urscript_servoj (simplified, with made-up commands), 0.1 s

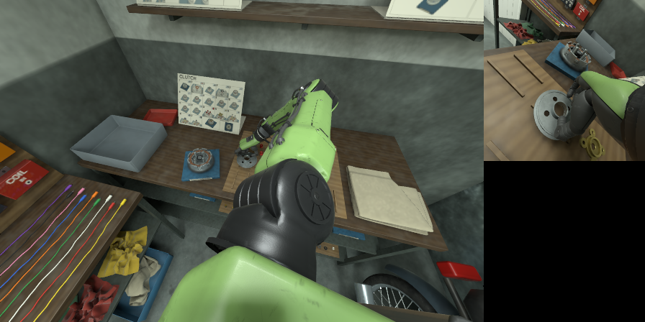R joints -57 85 69 36 64, 278 -577 43, 0 0 -100, 91 42 0, 29, tips 15 16 107, 16 77 107, 6 44 75, -10 40 66. Torso joints 806. Base. Head -66 52. Camera 80 -69 704, 25 -56 -79, -91 -41 0
servoj([-0.9963, 1.4825, 1.2106, 0.6212, 1.1229])
rq_move(177)
set_thumb([0.015, 0.016, 0.107])
set_index([0.016, 0.077, 0.107])
set_middle([0.006, 0.044, 0.075])
set_ring([-0.010, 0.040, 0.066])
set_torso([0.806])
set_base([0.000, 0.000, 0.0000])
set_head([-1.1527, 0.9089])

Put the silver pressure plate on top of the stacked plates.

rq_move(178)
set_thumb([0.016, 0.016, 0.107])
set_index([0.016, 0.078, 0.108])
set_torso([0.805])
set_base([0.000, 0.000, -0.0003])
